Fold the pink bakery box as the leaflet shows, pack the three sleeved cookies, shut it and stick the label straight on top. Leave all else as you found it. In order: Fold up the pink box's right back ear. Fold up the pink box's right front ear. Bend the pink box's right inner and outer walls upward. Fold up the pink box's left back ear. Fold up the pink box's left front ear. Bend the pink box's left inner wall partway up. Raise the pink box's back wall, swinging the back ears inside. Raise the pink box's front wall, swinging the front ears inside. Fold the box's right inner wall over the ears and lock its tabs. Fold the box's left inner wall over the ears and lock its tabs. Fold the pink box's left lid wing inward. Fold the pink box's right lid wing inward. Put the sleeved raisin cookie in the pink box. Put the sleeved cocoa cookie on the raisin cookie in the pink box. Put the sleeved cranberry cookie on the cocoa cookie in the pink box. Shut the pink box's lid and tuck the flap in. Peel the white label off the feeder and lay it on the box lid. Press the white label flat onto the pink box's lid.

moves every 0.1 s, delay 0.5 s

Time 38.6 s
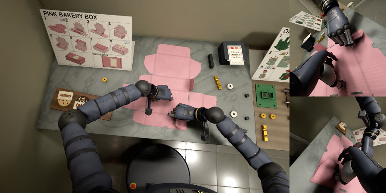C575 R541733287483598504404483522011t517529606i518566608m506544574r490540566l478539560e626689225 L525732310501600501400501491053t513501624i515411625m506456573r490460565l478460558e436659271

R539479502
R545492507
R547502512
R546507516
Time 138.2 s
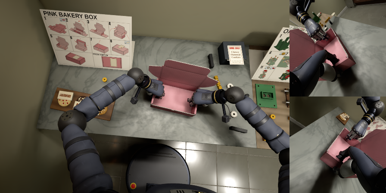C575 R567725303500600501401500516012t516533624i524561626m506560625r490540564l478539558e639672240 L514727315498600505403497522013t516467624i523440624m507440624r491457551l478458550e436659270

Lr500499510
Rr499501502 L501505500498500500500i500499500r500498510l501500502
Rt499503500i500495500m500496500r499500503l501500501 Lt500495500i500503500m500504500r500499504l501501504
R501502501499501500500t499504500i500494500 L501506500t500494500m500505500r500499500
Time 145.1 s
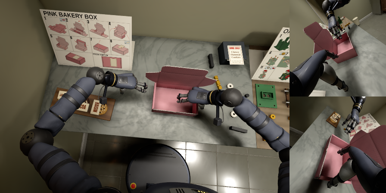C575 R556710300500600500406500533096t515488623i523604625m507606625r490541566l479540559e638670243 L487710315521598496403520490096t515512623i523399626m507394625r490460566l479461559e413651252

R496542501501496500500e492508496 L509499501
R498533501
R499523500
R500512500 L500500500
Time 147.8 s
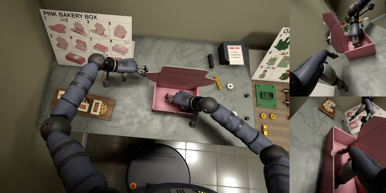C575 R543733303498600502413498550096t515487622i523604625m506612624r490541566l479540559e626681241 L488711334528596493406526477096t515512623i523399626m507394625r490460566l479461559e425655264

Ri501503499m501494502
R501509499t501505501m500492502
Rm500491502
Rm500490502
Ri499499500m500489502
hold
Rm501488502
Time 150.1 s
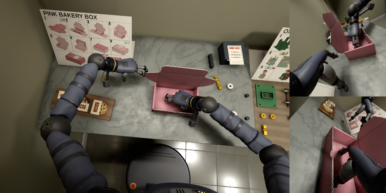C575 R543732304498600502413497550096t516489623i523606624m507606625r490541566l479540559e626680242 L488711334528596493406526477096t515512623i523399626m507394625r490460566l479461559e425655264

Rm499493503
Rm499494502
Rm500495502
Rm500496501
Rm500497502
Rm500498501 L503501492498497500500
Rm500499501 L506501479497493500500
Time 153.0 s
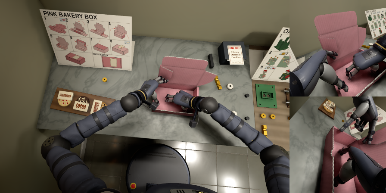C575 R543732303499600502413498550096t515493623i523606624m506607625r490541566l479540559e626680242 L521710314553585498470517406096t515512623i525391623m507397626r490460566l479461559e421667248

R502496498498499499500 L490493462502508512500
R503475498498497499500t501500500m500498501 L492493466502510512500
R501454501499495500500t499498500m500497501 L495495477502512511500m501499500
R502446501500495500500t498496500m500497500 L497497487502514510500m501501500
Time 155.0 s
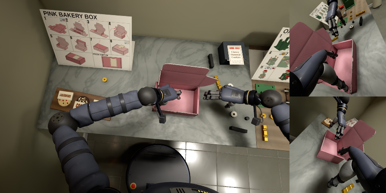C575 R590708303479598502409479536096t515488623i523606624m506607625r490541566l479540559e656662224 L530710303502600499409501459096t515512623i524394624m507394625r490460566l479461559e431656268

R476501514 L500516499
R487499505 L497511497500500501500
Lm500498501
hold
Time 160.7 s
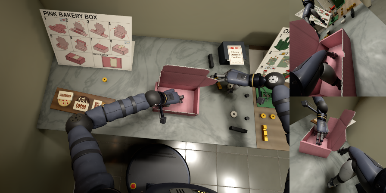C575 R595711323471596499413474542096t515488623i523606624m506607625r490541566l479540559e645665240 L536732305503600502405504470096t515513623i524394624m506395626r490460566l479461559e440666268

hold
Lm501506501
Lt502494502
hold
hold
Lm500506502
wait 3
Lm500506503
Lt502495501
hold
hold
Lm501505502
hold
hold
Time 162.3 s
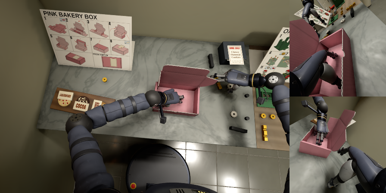C575 R595711323471596499413474542096t515488623i523606624m506607625r490541566l479540559e645665240 L535732305502600502405503470096t515512623i524394624m506394625r490460566l479461559e440666268

hold
Lt501496502
hold
Lm500505501
hold
R498501494499503500500t500501501i500498501m500498500 Lt501494502i500502501m500507501
R495501481497508501500 Lt500493502i500503501m500504501r500500499
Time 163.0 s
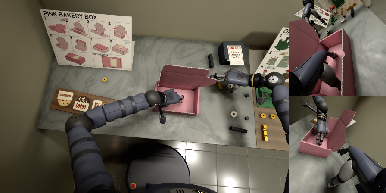C575 R595711323471596499413474542096t515488623i523606624m506607625r490541566l479540559e645665240 L535732305503600502405503469096t515512623i524394624m507394626r490460566l479461559e440666268

R491501471495512502500 Lt500486503i500506502m500507501r500500497l500500498
R488500469494515503500 Lt500482504i500508502m500510501l501500497
R485500472494516503500 Lt500487503i500504501m500508501r500500497
R480501476494516504500i503500500 Lt501490502i500501500m500507501r500500497l501499498
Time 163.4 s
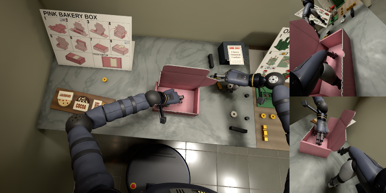C575 R595711323471596499413474543096t515488623i523606624m506606625r490541566l479540559e645665240 L535732305502600502405503469096t515512623i524394624m506394625r490460566l479461559e440666268

R475501479494516504500 Lt501494502i500499500m500505502l500500498
R472501483494515504500i504501500 Lt501496502i500499500m500504502r499500497l500500498
R470500489494515505500 Lt501497501i500498500m500503502r499499498l500499498
R469501495495516506500i504501500 Lm500503501l500499500
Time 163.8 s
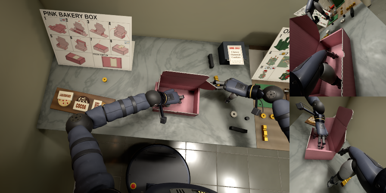C575 R591711311468595498424476560096t515489623i521604625m506605625r490541566l479540559e652665228 L536732305502600502405502470096t514509624i524400626m506394624r491460564l479461557e440666268

R469501500495516506500 Lt501499500i500498499r500499501l500500501
R471501505495515506500i503502499 Li500497499m500502501r500500502l500501502
R474501511496516506500 Lr500500502l500501502
R477501516497517505500 Lt501499501r500500502l501501502
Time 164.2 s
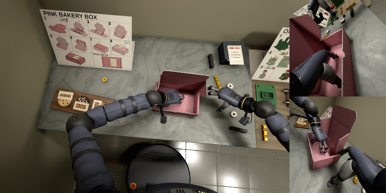C575 R583711303464593498440478577096t515489624i522603625m506605625r490541566l479540559e657663220 L536732305502600502405502470096t514509624i524400626m506394624r490460561l479460555e440666268

R481502518497516506500i499504499
R485502520497516506500i498504499 Lr500500502l501500501
R491502517497513505500i498503499 Ll500500501
R496502511m501503500
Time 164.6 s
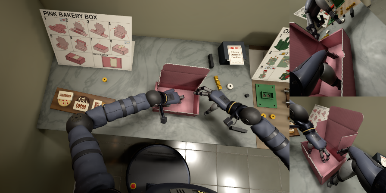C575 R569710302454589502464480591096t515489624i526601626m506604625r490541566l479540559e652669219 L536732305502600502405502470096t514510623i523400626m506394624r490459561l478460555e440666268

Rm501504499 Ll500500501
hold
Rm500505499
Rm500505499
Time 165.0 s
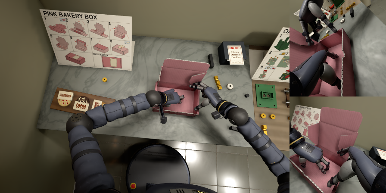C575 R561710309448585510489482598096t515489624i525604625m506602626r490541566l479540559e641681219 L536732305502600502405502470096t514510624i523399626m506394624r490459564l479461557e440666268

R500499491499498496500
R499495470499495491500m500506499
R503491458499493488500 L497498499
R511489457500491487500 L497475499e494485507
R524487463502490487500 L500453501499500501500r500501501
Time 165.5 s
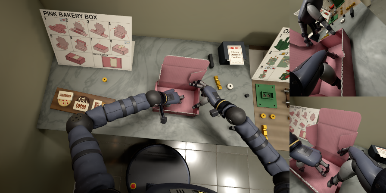C575 R561710310447584511493482598096t515489624i524604625m507602626r490541566l479540559e638684219 L536732305502600502405502470096t514510624i523399626m506394624r490459564l479461558e440666268

R537485471503490488500m500497500 L501443501t500501500i500497499m501500500l500500501
R544483479504489489500t500511501i500490501m500490501 L494450497500499500500m500499500r500500502
R544483486506489489500t500514501i500487501m500487501 L481461494500497499500r500500501
R537485496507488490500t500513500i500488500m500487500 L466475491500493498500
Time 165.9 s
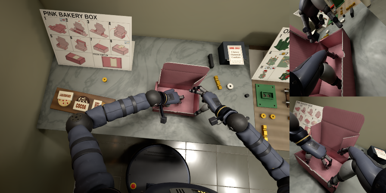C575 R561708300455589508486484598096t515489624i524604625m506607625r490541566l479540559e642682214 L535732304501600501405501470096t515509624i523399626m506394625r490459564l479461558e440666268

R529487509508487492500t500510500i500491500m500488500 L453486488501490496500
R523489519509486493500t500512500i500490500m500488500 L449493488501487496500
R520490524510486493500t500514500i500490500m500488500 L453496490500485498500
R515492521508489494500t500511500i500490500m500488500 L461498494499484500500
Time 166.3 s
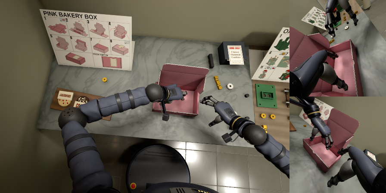C575 R576701287470595508469483594096t515492624i524601626m506604625r490541566l479540559e658665207 L534711304500600501405500469096t515510624i523398626m506396625r490460565l478461559e436657272

R509496511504495497500t500509500i500489500m500488500 L466499498499483501500
R502500503t500509500i500487500m500488500 L468500500499482502500
Rt500509500i500493500m500493500 L468500500498481503500
Rt500504500i500494500m500494500 L465501500498482502500
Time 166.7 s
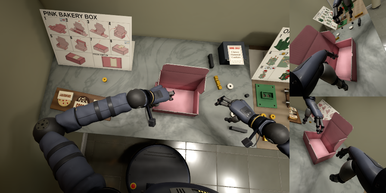C575 R589696288480597514452478585067t515507625i524587626m506589625r490541566l479540559e666648205 L519704300504600502409505459096t515510624i523398625m506395625r490460566l478461559e418651260

Rt500500499m500499500 L463502501498482502500
Rt500505499i500495499m500496499r500500499 L459503501499483502500
Rt500502500i500499500m500498500r500499500 L455504501499485501500
L450506500499486500500
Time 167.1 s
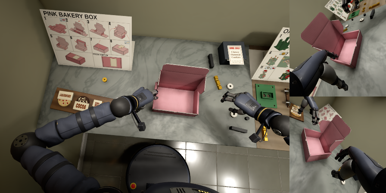C575 R594694296484597520441474576035t515522625i524571626m506572626r490541566l479540559e667646207 L501703298503600503424504435096t515510624i523398625m506395625r490460566l478461559e408646248

Ri500501500 L446508500500486500500
L445508500500487501500
L446508500500487501500
L445508500500487500500
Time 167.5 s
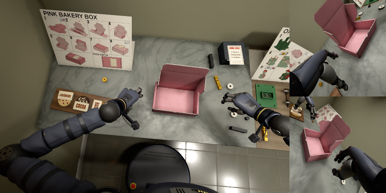C575 R594694296484597520441474576024t515527624i524565626m506567625r490541566l479540559e667646207 L485703298500600500445501417096t515510624i523398625m506395625r490460566l478461559e402640238

L445508500500487500500
L458506500500489500500
L480503500
hold
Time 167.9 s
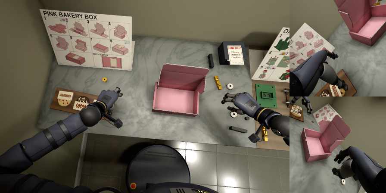C575 R593694295484597520441474576022t515528625i524565626m506565625r490540566l479540559e667646207 L462706298500600500463500407096t515510624i523398625m506395625r490460566l478461559e396629226

hold
R501500500 L501500500
L498510500
L494529500500499500500
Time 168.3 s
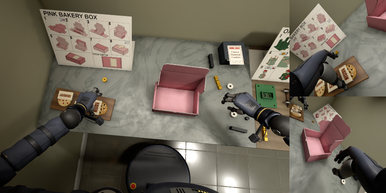C575 R594694296484597520441474576022t515528625i524565625m506565625r490540566l479540559e667646207 L442709298500600500479500402096t515510624i523398625m506395625r490460566l478461559e395619219

L493540500500498500500
L496537500
L498528500
L500522499
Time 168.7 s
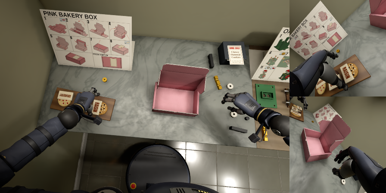C575 R594694296484597520441474576022t515528625i524565625m506565625r490540566l479540559e667646207 L439710298500600500481500402096t515510624i523398625m506395625r490460566l478461559e395619219

L500515499
L500507500
hold
hold
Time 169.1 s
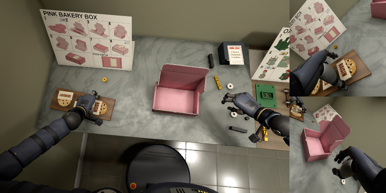C575 R594694296484597520441474576022t515528625i524565625m506565625r490540566l479540559e667646207 L437723298500600500483500401096t515510624i523398625m506395625r490460566l478461559e395626222

Lt500493501i500503500m500505500
Li500503500m500505500
Lt500494500m500505500
Lt500496500i501498499m500506501
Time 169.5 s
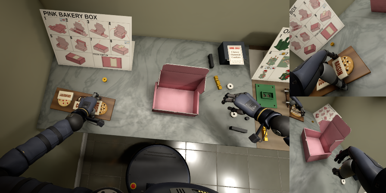C575 R594694295484597520441474576022t515528625i524565625m506565625r490540566l479540559e667646207 L437730298500600500483500401096t515510624i523398625m506396625r490460566l478461559e396630224

Lt500496500m500506501
Lt500495500i501495498m500506500
Lt500495500i500492498
Lt500496500m500505500
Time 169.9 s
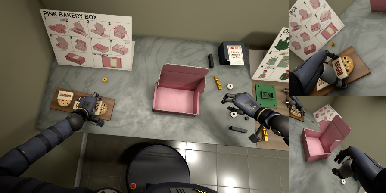C575 R594694295484597520441474576022t515528625i524565625m506565625r490540566l479540559e667646207 L437730298500600501483501401092t515506624i523401626m506397625r490460566l478461559e396630224

Lt500495500m500506500
Lt500495500
Lt500499500m500501501
Lt500496500i500502500m500502500
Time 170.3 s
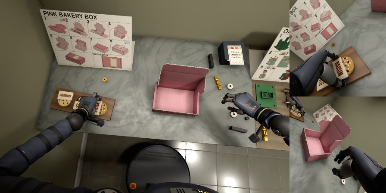C575 R594694295484597520441474576022t515528625i524565625m506565625r490540566l479540559e667646207 L437730298500600501483501401081t515499624i524403627m506403625r490460566l478461559e396630224

Lt500491500i500504501m500505500r500500497l501500498
Lt500487500i500505501m500506500
Lt500488500i500501500m500507500r500500497l501499497
Lt500488500m500508500r500500497
Lm500508500r500500497l500500498
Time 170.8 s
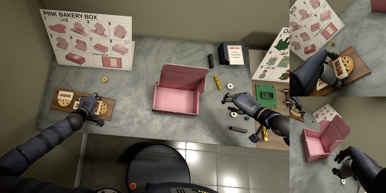C575 R594694295484597520441474576022t515528625i524565625m506565625r490540566l479540559e667646207 L437730298500600500483500401081t515497624i523397625m506406625r490460566l478461559e396630224

Lm500508500r500500497l500500498
hold
Lr500499497l500499498
L501495499
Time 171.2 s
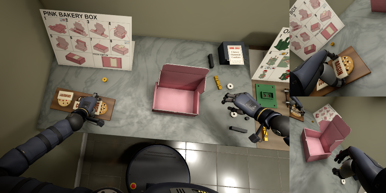C575 R594694295484597520441474576022t515528625i524565625m506565625r490540566l479540559e667646207 L437730298500600500483500401075t515495624i523403627m506406625r490460563l479460557e396630224

L502483499
L503473500r500499498l500499498
L503470500
L503477499
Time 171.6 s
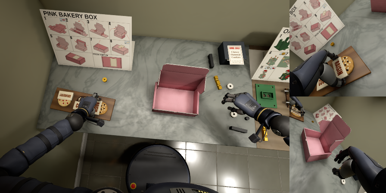C575 R594694295484597520441474576022t515528625i524565625m506565625r490540566l479540559e667646207 L437730298500600500483500401075t515495624i523403627m506406625r490460560l479460554e396630224

L502488499r499499499
hold
hold
hold
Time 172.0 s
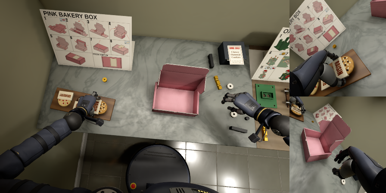C575 R594694296484597520441474576022t515528625i524565625m506565625r490540566l479540559e667646207 L438722298500600500483500401075t515495624i523404627m506407625r490458557l478459552e395626223

L500500500
L502497499
L511485496500502500500
L523474494500504500500
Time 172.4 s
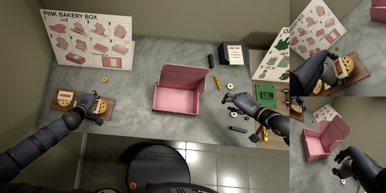C575 R594694296484597520441474576022t515528625i524565625m506565625r490540566l479540559e667646207 L438717298500600500483500401075t515495624i523404627m506407625r490458556l478458551e395623221

L537478496500508500500
L549489500500511500500
L555496503500513500500
L556497504500513500500e509529528
